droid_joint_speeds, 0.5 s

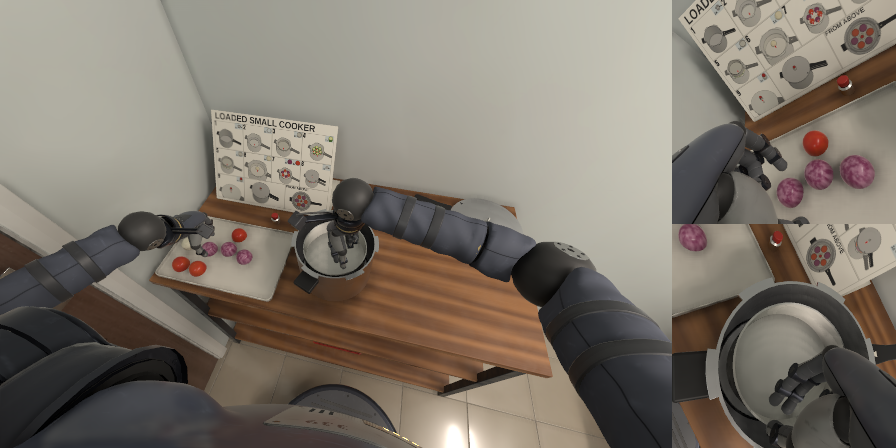R joints 64 4 -84 87 55 -85 50, 433 93 164, -37 -22 -90, 77 47 -43, 12, tips 15 33 124, 24 60 125, 6 60 125, -10 40 66, -21 39 59. L joints -31 64 10 116 33 -51 46, 410 453 131, 0 0 -100, -96 -26 0, 33, tips 15 -14 124, 15 -79 126, 6 -44 74, -10 -41 65, -22 -39 60. Torso joints 823. Base. Camera 122 20 727, 58 16 -80, 26 -96 0

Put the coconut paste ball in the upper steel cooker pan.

[0.06, 0.05, 0.06, 0.15, -0.09, -0.01, 0.09, 0.88, 0.000, 0.000, 0.000, 0.000, 0.000, 0.000, 0.000, 0.000, 0.000, 0.000, 0.000, 0.000, 0.000, 0.000, 0.000, 0.00, 0.00, 0.00, 0.00, 0.00, 0.00, 0.00, 0.66, 0.000, 0.000, 0.000, 0.000, 0.000, 0.000, 0.000, 0.000, 0.000, 0.000, 0.000, 0.000, 0.000, 0.000, 0.000, 0.000, 0.000, 0.000, 0.000]
